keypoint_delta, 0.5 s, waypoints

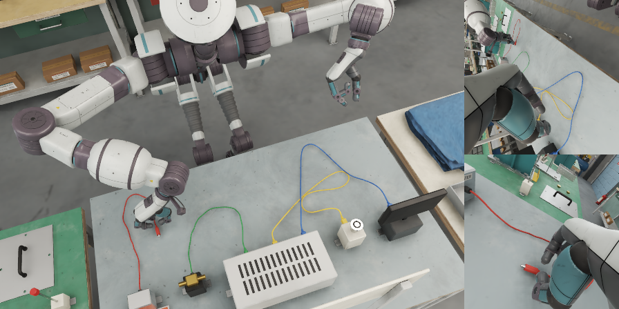R -357 1186 487, 1 100 -5, -97 0 -24, 6, tips 24 39 133, 26 78 135, 9 54 93. L 321 951 817, 36 79 -49, 93 -26 27, 6, tips 21 -39 153, 23 -77 155, 8 -54 93. Camera 1214, -6 84 54, 100 8 0

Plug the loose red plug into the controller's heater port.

R501507490506500502496500501t500496500i500503500m500500499 L500500500496502498505499501t500500500i500499500m500500500
